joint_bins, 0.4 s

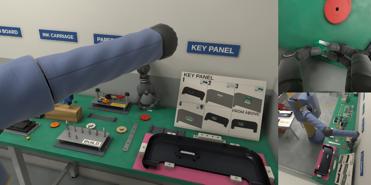R joints 99 32 -121 72 -71 7 23, 935 -377 8, 4 -15 -99, -30 94 -16, 20, tips 0 -22 159, 15 20 160, -15 20 160. Torso joints 647. Base. Camera -143 -681 680, 84 29 -45, 33 -94 2

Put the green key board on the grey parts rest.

128 129 128 128 128 128 127 33 128 128 128 128 128 128 128 128 128 128 128 128 128
